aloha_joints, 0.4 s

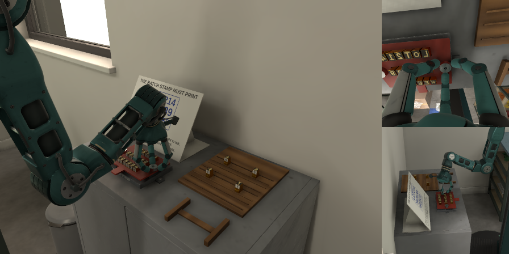R joints -18 3 115 30 -90 136, 390 159 946, 1 0 -100, -35 -94 0, 28, tips 0 -22 152, 20 11 153, -20 11 152. Torso joints 793. Base. Camera 89 -520 1426, 49 76 -43, 84 -54 0
[-0.317, 0.047, 1.999, 0.522, -1.563, 2.369, 0.19, 0.000, -0.022, 0.152, 0.020, 0.011, 0.153, -0.020, 0.011, 0.152, 0.793, 0.000, 0.000, 0.000]

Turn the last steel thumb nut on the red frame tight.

[-0.318, 0.045, 1.994, 0.521, -1.556, 2.368, 0.13, 0.000, -0.017, 0.152, 0.015, 0.008, 0.152, -0.016, 0.009, 0.152, 0.793, 0.000, 0.000, 0.000]
